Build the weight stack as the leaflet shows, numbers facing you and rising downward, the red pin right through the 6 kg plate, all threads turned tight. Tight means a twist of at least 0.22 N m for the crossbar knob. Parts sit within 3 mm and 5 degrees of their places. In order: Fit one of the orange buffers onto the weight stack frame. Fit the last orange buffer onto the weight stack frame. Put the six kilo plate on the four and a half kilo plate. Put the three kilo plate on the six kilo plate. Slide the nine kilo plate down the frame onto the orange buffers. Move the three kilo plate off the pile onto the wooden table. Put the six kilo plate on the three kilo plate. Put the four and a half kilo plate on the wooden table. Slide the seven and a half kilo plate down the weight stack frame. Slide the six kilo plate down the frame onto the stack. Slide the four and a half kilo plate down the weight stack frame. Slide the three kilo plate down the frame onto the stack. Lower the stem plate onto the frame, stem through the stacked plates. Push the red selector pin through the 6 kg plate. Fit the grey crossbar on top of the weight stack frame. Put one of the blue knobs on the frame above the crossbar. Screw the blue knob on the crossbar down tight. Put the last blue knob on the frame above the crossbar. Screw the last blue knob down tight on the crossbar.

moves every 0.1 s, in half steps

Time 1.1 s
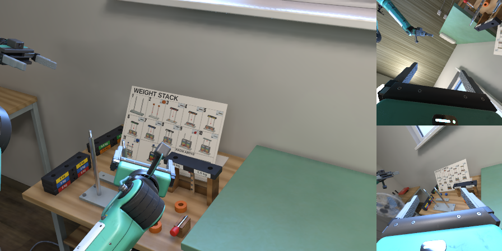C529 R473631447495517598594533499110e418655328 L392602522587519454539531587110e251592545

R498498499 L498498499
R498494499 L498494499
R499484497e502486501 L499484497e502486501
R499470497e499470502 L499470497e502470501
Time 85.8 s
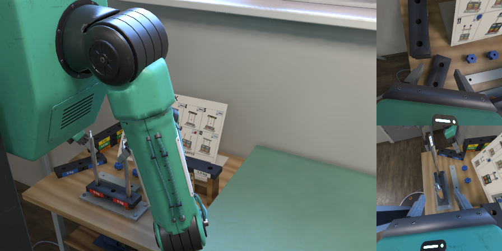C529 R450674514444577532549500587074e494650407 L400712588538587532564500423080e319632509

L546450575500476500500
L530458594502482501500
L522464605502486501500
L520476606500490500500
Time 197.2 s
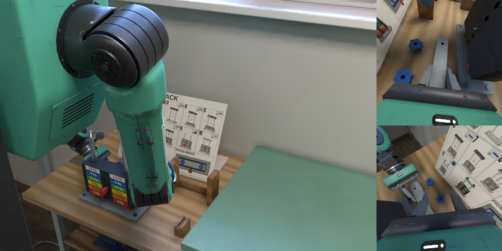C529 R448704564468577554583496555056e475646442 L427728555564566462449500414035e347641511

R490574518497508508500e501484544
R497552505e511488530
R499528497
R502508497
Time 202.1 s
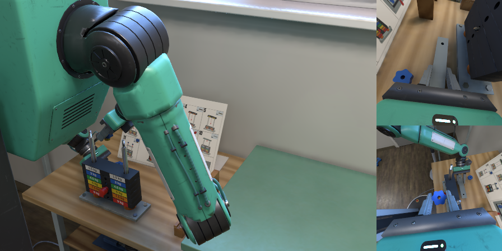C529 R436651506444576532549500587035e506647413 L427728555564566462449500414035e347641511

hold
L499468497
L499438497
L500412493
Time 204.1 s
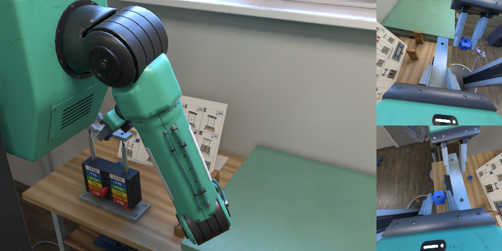C529 R436651506444576532549500587035e506647413 L428655527565566463451500413035e311629504

hold
L501500498
hold
hold
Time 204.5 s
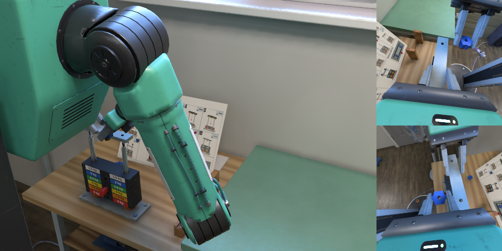C529 R436651507444576532549500587035e506647413 L428657527565566463450500413035e311629504

hold
L501498496
hold
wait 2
L499504497
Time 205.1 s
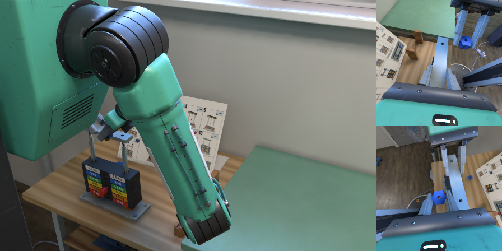C529 R436651507444576532549500587035e506647413 L428657526565566463450500413035e311629504

L499510497500498500500
L499512497e505508489
L501510498
L502506497
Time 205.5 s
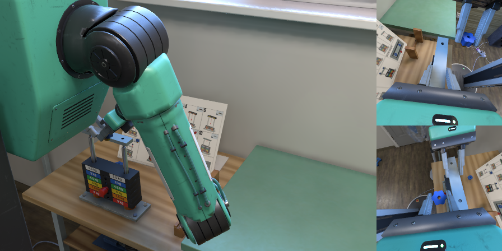C529 R436651506444576532549500587035e506647413 L428660527565567464451500413035e311630502

hold
hold
hold
R514504515 L499508497
R531508533 L499520497
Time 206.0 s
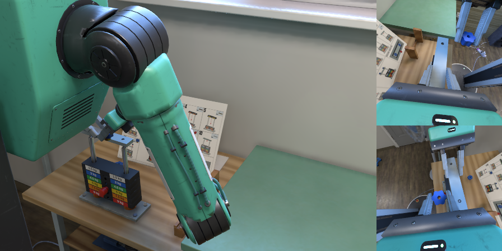C529 R437652508444576532549500587035e506646414 L428661526565567464451500413035e311630502

R538510543 L499526497
R539512542500500500500 L499524497500500500525
R528516529 L499514497
R518518517
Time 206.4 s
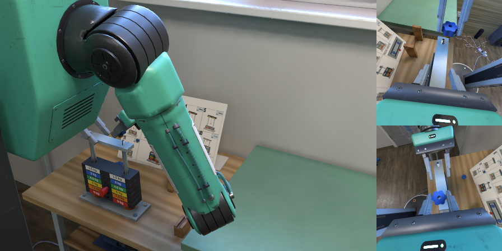C529 R445655517443576531549501587035e509645419 L429666527565567464451501413061e312631500

R507518505
R503516499e506498499
R501516498
R501514498 L501494498
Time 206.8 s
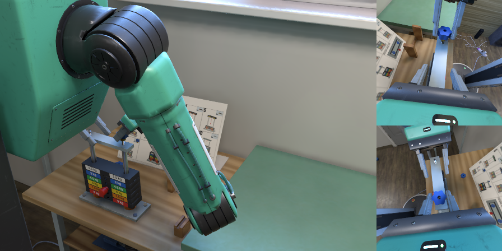C529 R446659518443576531549501587035e510645418 L428666526565566464451501413060e311631500

R499508497 L496474502
R499502497 L490452508500498500496
L489440524496494502500
L492442540491488506500
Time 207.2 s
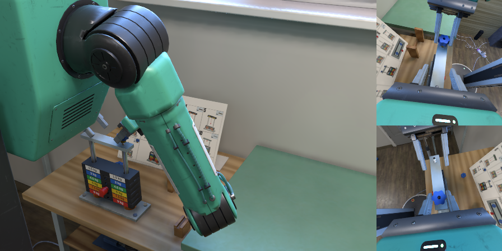C529 R446660518443576532549500587035e509645417 L427659528566567464452500412056e310629503

L501464559487482508500
L511494566486478510500
L512506557486480510500
L509506543485480511500
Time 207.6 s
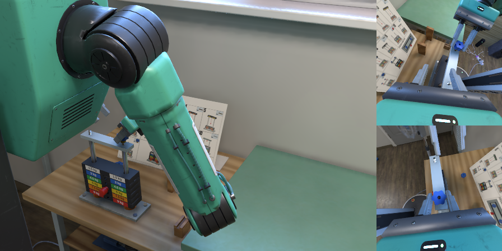C529 R446660518443576531549501587035e509645417 L428654542566568467467487407056e314628510

L504502522465460519500e520510502
L501498506444436529500e517514490
L501498496430426535500
L501498496427424535500
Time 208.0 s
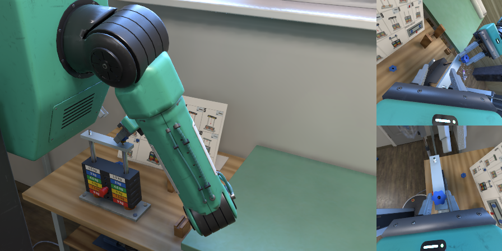C529 R446660518443576532549500587035e509645417 L428654545566568468510450414056e317631509

L499500497427424535500
L499500497429424536500
L501498498429424536500e519518486
L502498497426424537500
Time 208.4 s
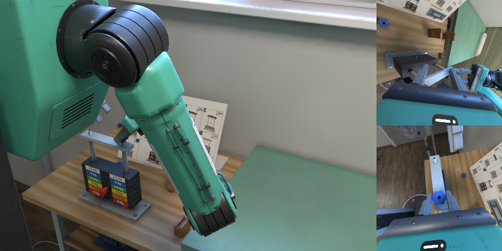C529 R446660518443576532549500587035e509645417 L428655546566568469562427471056e320634506

L501498496427424535500
L499498497427424535500
L499498497427424535500
L502502501433428534500
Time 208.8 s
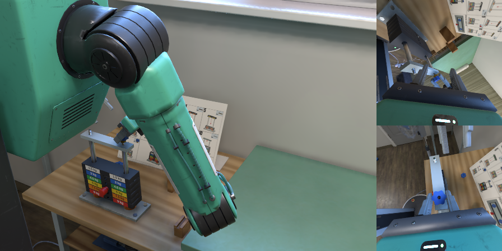C529 R446660518443576532549500587035e509645417 L428655545566568468573451547056e323637503

L508520513454446524500
L514540526478466511500
L519556540490470508500e535518488
L522564546490468508500
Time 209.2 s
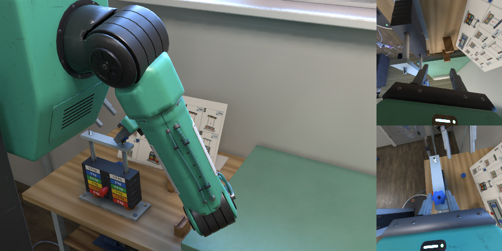C529 R446660518443576532549500587035e509645417 L430661550567569472560473576056e329640501

L522568546490468508500
L517570546490468508500
L511572544490466508500
L505574542492466509500
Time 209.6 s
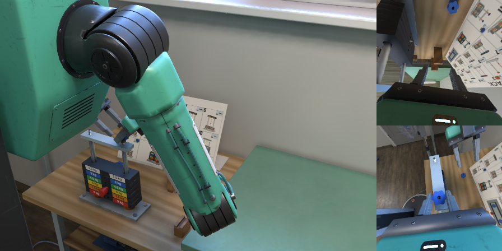C529 R446660518443576532549500587035e509645417 L434678562568571484538485591056e337643499

L497574539492468509500
L492576536490468508500
L489578534490466508500
L486576531490466508500
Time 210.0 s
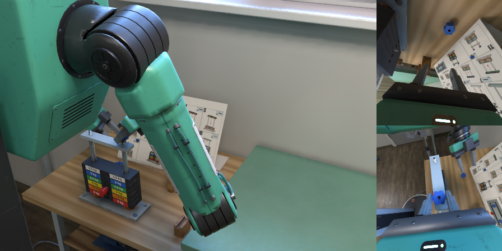C529 R446660518443576532549500587035e509645417 L434693569567574493518493598056e343646497

L485578529493470507500
L488578521494476505500
L492564512497486505500
L498544503
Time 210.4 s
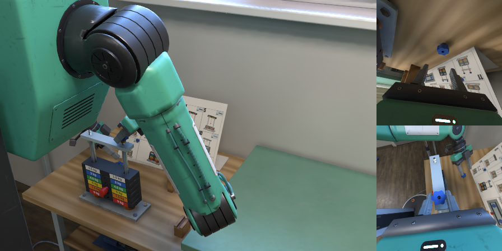C529 R446660518443576532549500587035e509645417 L431710575565576501499500600056e349647496

L498522499
hold
hold
hold
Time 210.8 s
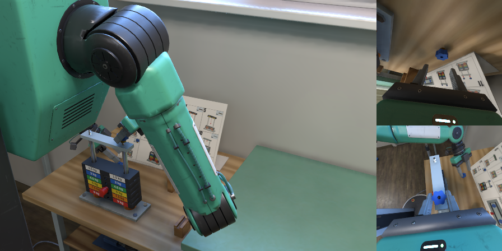C529 R446660518443576532549500587035e509645417 L431715575564577502498500600056e350647497

L501498498
hold
R499502497 L501510498
R499508497 L502528501498498499500
R499508497500500500521 L502538501
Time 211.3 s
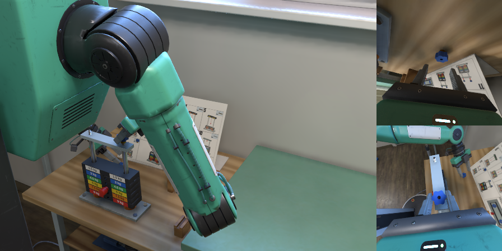C529 R446661518443576532549500587035e509645417 L431718575564577502497500600056e352647497

L502536501
L501534498
L499532497
L499522497
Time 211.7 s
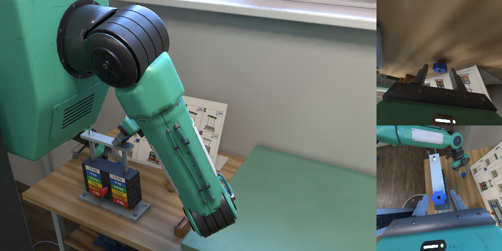C529 R446662518443576532549500587056e509645417 L431726576564577501497501600056e356647499

L500508500
hold
L499498497
L499498497500500500460
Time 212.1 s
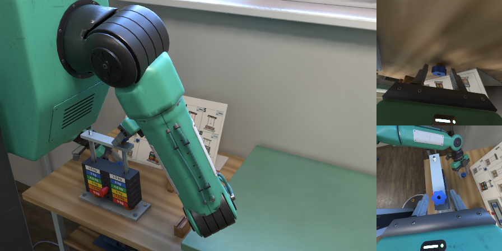C529 R446662518443576532549500587056e509645417 L431727576564577502497500600056e356647499

L499498497500500500460
L499498497501500498460
L499498497501500498465
L499500497500500500500
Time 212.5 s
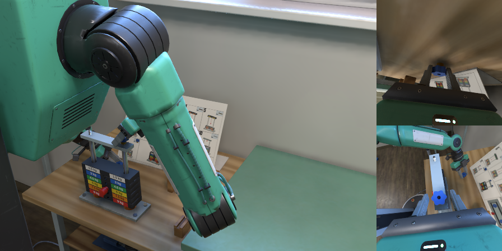C529 R446662518443576532549500587056e509645417 L431727576565576502497500600035e356647499

hold
R501500498499496494500
R502504497497488483500
R501504496493482475500
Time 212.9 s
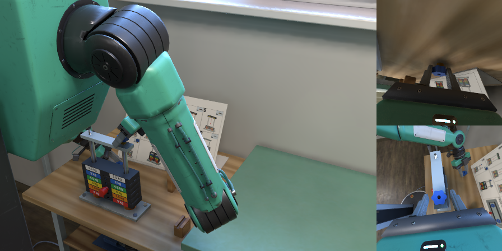C529 R446662517446579529546499589056e510644420 L431727576564576502497500600035e356647499

R501504496492480473500
R501504496492480473500
R502504497495480472500
R502502497495480472500
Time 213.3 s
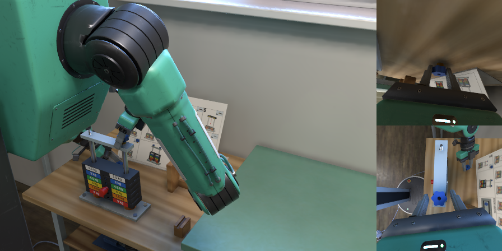C529 R446663517462591516529495595056e512642431 L431727576565576502497500600035e356647499

R503502495492480473500
R503502495492480473500
R502502497492480473500
R502502497492482473500
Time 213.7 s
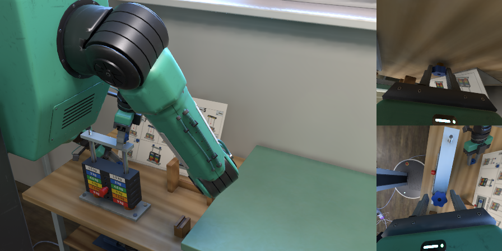C529 R447664517480598506514497599056e512638442 L431727576565576502497500600035e356647499

R502500497494480474500e501478552
R504500498494480474500
R504500498494484477500
R502500497497464483500
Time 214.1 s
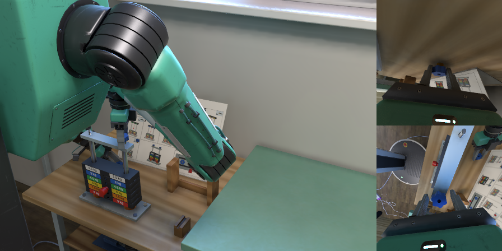C529 R447664517498600500499500600056e511634452 L431727576565576502497500600035e356647499

R502500497500426493500
R502498497501400498500e544454538
R502498497500392500500
R499498497500392500500
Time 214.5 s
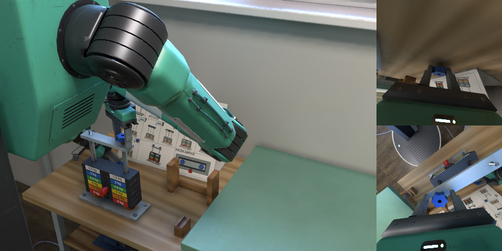C529 R448664516500600499440501580056e518626459 L431727576565576502497500600035e356647499

R499500497500392500500
R499500497500390500500e532448534
R499498497500390500500
R501498498500390500500
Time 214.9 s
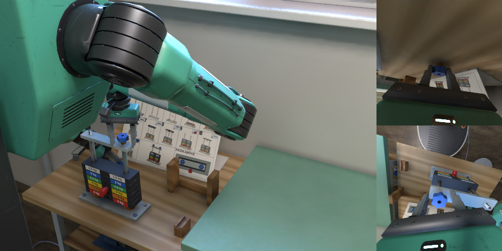C529 R448664517501600500400501501056e525615466 L431727576565576502497500600035e356646499

R501498496500392500500
R502498497500390500500
R501498498500390500500e517450531
R501500498500390500500
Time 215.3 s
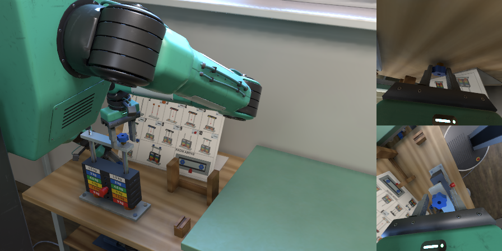C529 R448664517501600500424501435056e529605473 L431727576565576502497500600035e356647499

R499498497500390500500
R499498497500392500500
R499498497500390500500
R499500497500390500500
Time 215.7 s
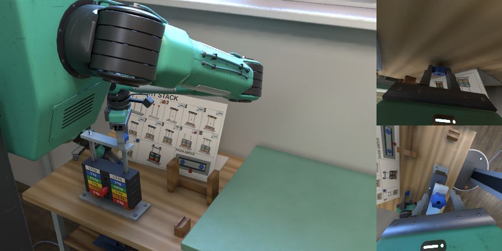C529 R448664517500600500506500400056e531596478 L431727576565576502497500600035e356647499

R499498497500390500500e502452526
R499498497500390500500
R501498498500392500500
R502500497500392500500
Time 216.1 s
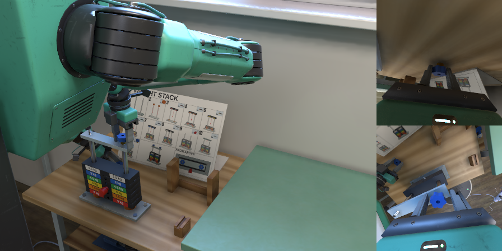C529 R448664517500600501577500436056e531586483 L431727576565576502497500600035e356647499

R501498498500390500500
R499498497500390500500
R499498497500392500500
R499498497500414500500
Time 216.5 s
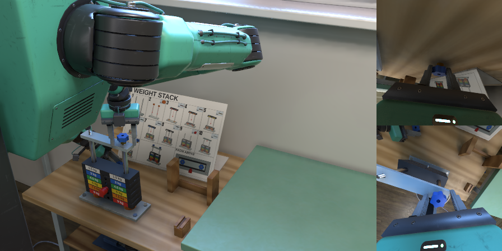C529 R448664517500600500599500510056e530578487 L431727576565576502497500600035e356647499

R501498498500458500500e499478509
hold
hold
hold
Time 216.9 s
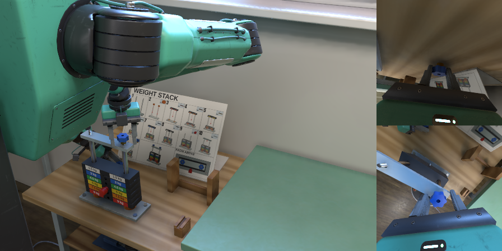C529 R448664517500600500598500521056e529576488 L431727576565576502497500600035e356647499

R498496499499500502492 L501470498
R496492499499508502460 L499438497
R497494498500546500460 L492410490502504501500
R499494497501588498490 L481398478500508500500e445496489
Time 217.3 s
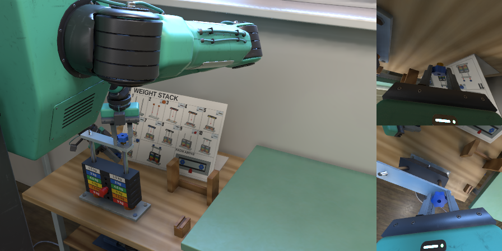C529 R447664517499600500600501498034e530577488 L430713574564577501499500600035e351647496

R499494497500610500490 L477392470500512500500
R499494497500612500490 L474394467500512500500
R499494497501612498500 L471396465500512500500
R499494497500612500500 L470396462500514500500
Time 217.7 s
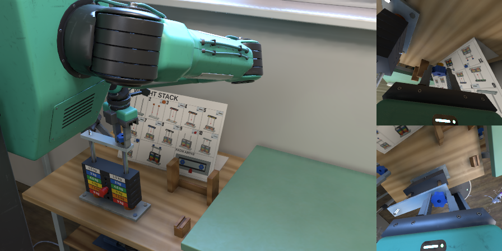C529 R447664517500600500573501431034e531586484 L425694569563577497506499600035e337645493

R499494497500610500500 L472396459499516502500
R499494497500610500500e498536482 L472398456499516502500
R499494497500612500500 L471400451500516500500
R499494497500612500500 L471404444498516499500
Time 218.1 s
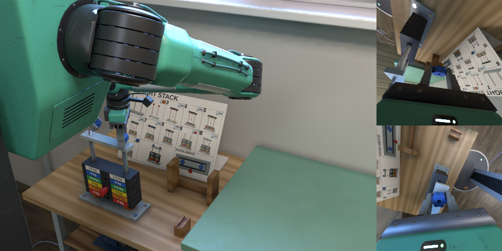C529 R447664517500600501488501401034e531595479 L418669558562578489519500598035e327642492

R499494497500612500500 L469408435498516499500
R499492497500612500500e493540478 L468412430498518499500
R499492497500612500500e491540477 L468420422498518499500
R499492497499612502500e488542475 L469428418500520500500
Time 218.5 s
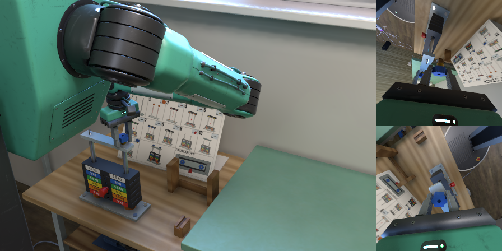C529 R447664517501600500425501434034e529604474 L412654545560578482529500596035e317637490

R498492496499612502500e485544473 L470450409498524499500
R498492496500612500500e482546473 L471476408498528499500
R498492496502612501500e480546472 L478502422499526497500
R498492496501612503500e476546471 L487516445499520497500
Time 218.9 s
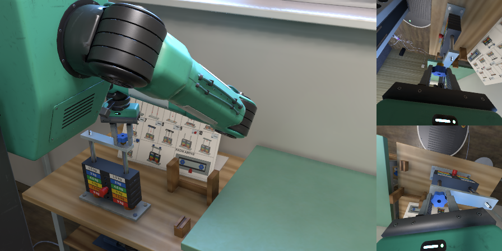C529 R448664517501600500401501512034e525614467 L406648527557577471546500589035e308634484

R497490498501612503500e472546471 L496514471498510499500
R497490498501612503500e467548470
R497490498501612503500e464548468 L501500496
R496490499502612501500e461544468
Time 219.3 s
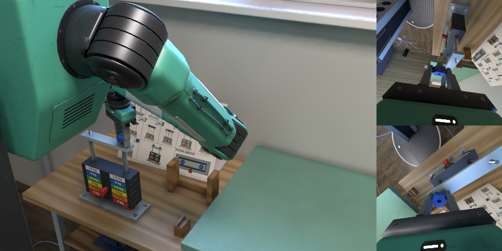C529 R448664517501600499442501581034e519625460 L405650524556577468550500587035e307633483

R496490499502612501500e474526482
R496490499502604501500e479520488 L499498497
R496490499502564501500e484514491
R494490501502524501500
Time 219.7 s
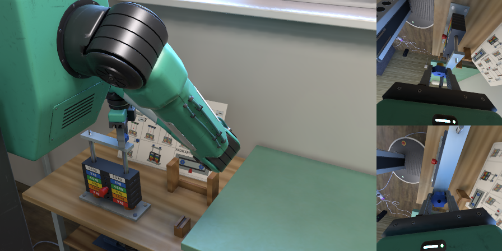C529 R448665516501600499509501600034e514630456 L405650524556577468550500587035e307633482

hold
hold
R496490499502452501514
R496490499502406501500
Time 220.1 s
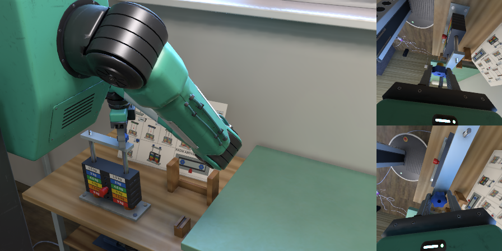C529 R448664517500600499487501599048e515629457 L405650524556577468550500587035e307633482

R497492498502388501500e542448541
R499500497500386500500e541446540
R502500497500388500500
R503498495500388500500
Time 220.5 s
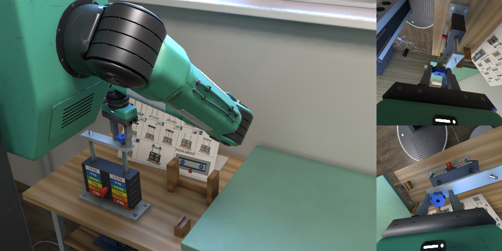C529 R447663517501600500418501557048e523618465 L405650524556577468550500587035e307633482

R501498496500388500500
R499498497500388500500e523448533
R501498498500388500500
R502498497500388500500
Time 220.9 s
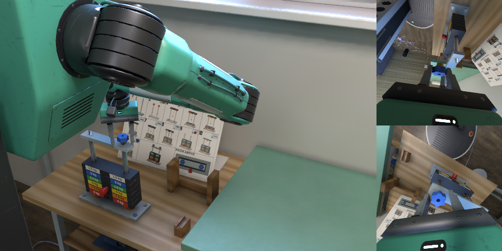C529 R447663517501600500403501476048e528608472 L405650524556577468550500587035e307633482

R501500496500390500500
R501498496500390500500
R502498497500388500500e510450528
R502498497500388500500
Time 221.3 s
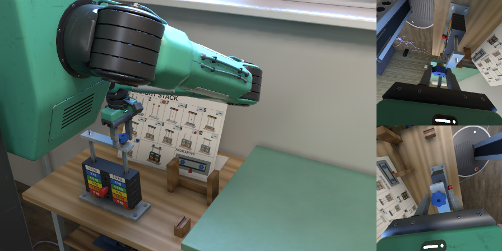C529 R447664517501600501452501412048e530598477 L405650524556577468550500587035e307633482

R501498498500388500500
R499498497500390500500
R501498496500388500500
R501498496500388500500e501454523
